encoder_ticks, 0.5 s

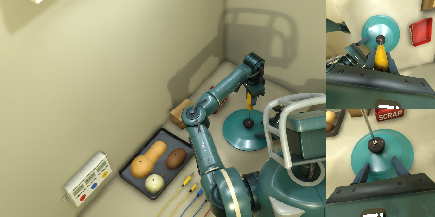R joints 16 31 -35 114 -141 57 -4, 465 -69 37, 51 56 -66, 73 -68 -1, 64. L joints 90 4 -80 69 -94 99 -19, 503 -30 205, 0 0 -100, 99 11 0, 27. Torso joints 450. Base. Camera -491 410 1552, 62 -6 -78, -23 -97 -11
2225,2399,1646,3342,445,2695,1999,64,3067,2091,1137,2835,980,3178,1837,27,450,0,0,2048

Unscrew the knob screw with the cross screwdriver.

2226,2396,1642,3334,445,2699,1998,64,3076,2101,1123,2852,995,3169,1107,0,450,0,0,2048
